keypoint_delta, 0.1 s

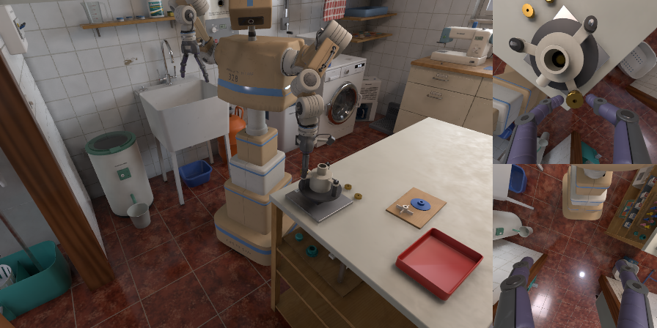R -240 317 1193, 0 100 0, 80 0 -60, 126, tips 0 -74 146, 0 74 147. L 178 550 787, 0 100 0, -18 0 -98, 34, tips 0 25 146, 0 -25 146. Base. Camera 702, -3 55 84, 100 5 0

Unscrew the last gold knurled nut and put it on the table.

R500500500500500500500499500 L499500500473500508527500493t500500500i500500500 B500500500
